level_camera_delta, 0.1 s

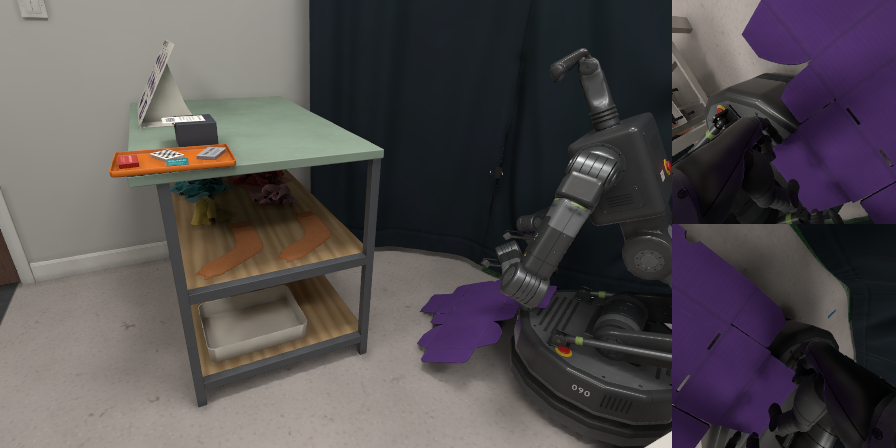R 786 839 1237, -12 70 -71, 78 51 37, 39, tips 15 10 116, 15 84 116, 6 44 75, -10 40 66, -22 39 60. L 723 851 1159, 76 53 36, 13 -68 72, 39, tips 15 -9 116, 15 -84 116, 6 -43 74, -10 -40 66, -21 -39 60. Base. Camera 1148, 1 44 90, 100 -2 0

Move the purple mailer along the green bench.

R496499493498500502485t500500500i501487499m500500500r500500500l501499499 L505498504502500498485t500500500i501509500m500500499r500500500l500500500 B500505551
